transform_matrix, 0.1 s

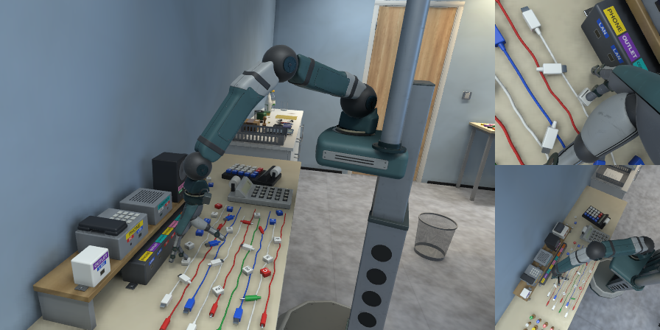R 362 466 863, -48 -26 -84, 71 45 -54, 96, tips 20 -13 123, 26 141 100, 4 112 125. Base. Camera -61 1110 1373, 40 -86 -32, -90 -43 5
matrix: -0.523 0.707 -0.477 0.362 0.852 0.452 -0.264 0.466 0.029 -0.544 -0.838 0.863; gripper: 0.096; thumb: 0.020 -0.013 0.123; index: 0.026 0.141 0.100; middle: 0.004 0.112 0.125
base: 0.000 0.000 0.000

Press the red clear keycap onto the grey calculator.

matrix: -0.522 0.705 -0.480 0.351 0.852 0.449 -0.268 0.455 0.027 -0.549 -0.835 0.860; middle: 0.003 0.115 0.124
